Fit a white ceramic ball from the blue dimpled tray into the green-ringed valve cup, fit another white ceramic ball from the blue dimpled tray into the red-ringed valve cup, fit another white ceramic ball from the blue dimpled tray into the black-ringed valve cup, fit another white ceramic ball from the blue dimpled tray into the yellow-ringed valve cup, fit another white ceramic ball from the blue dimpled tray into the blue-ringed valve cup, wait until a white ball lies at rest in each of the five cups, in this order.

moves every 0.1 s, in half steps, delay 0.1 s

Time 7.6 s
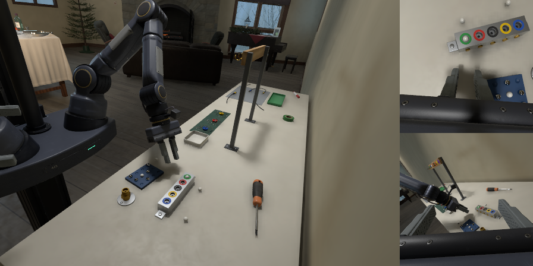C528 R421557333587507549543536417110e341489339 L482614398533587465427501432026e452505472

L433518558502504504500
L448520546e496502526
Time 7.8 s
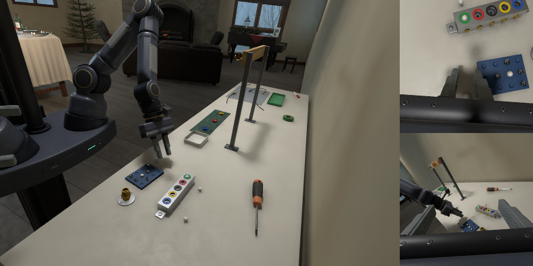C528 R421557333587507549543536417110e341489339 L475616405532588465426500433026e449504475

L467520529503502501500e507510521
L479516517e511512511
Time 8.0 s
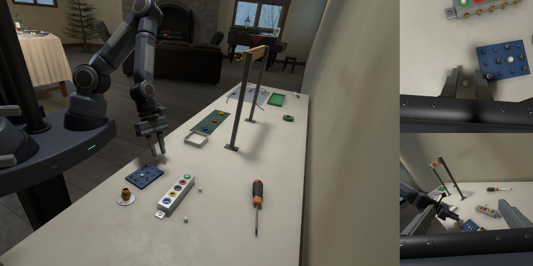C528 R421557333587507549543536417110e341489339 L472618408531588465425500433026e450505478

L490508506
hold
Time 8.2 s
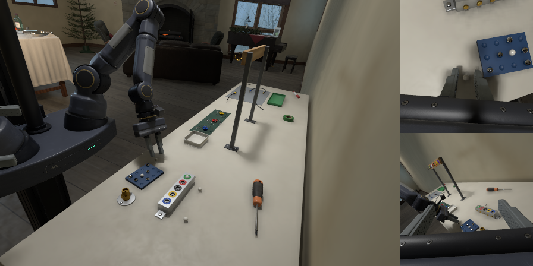C528 R421557333587507549543536417110e341489339 L471619409531588465425500434026e451506478

L498500501
hold
L498502501
